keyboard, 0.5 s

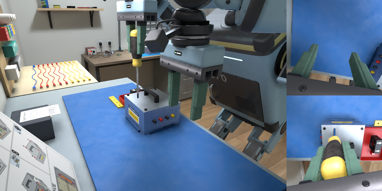R -21 87 526, -2 100 -2, -67 0 74, 29. L 79 166 323, 0 100 0, -49 0 87, 55. Base. Camera 365, 0 40 92, 100 1 0

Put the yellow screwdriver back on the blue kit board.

R> a52 f7 w55 q16 x29 L> a16 r2 w36 i3 q17 j8
